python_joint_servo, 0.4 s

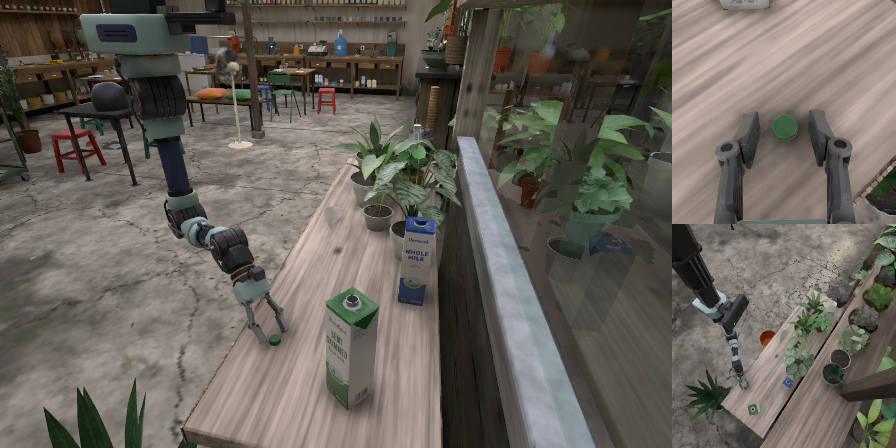R joints 37 -1 109 0 -58 0, 404 -308 835, 60 -46 -65, -61 -80 0, 45. Torso joints 240. Base. Camera 676 -869 1449, -19 86 -48, 98 22 1
arm.servo_j([0.650, -0.018, 1.903, -0.004, -1.018, 0.000])
arm.gripper.move(0.045)
torso.move(0.240)
base.move(0.000, 0.000, 0.000)

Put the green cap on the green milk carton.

arm.servo_j([0.649, -0.008, 1.869, -0.005, -0.993, 0.002])
